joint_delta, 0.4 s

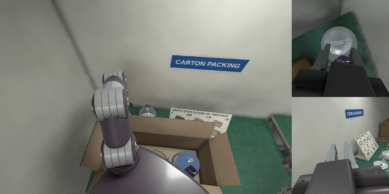R joints 29 53 24 81 -10 -78 4, 641 -466 505, 93 -32 17, -33 -94 0, 20. L joints 44 35 66 54 -54 16 91, 350 537 233, 4 35 -94, 99 -10 0, 50. Torso joints 901. Base. Head 35 52. Camera 5 44 1050, 50 35 -79, 57 -82 0

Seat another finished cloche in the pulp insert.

R500500500500500499500500 L508557499446486495506500 B500500500 E499500
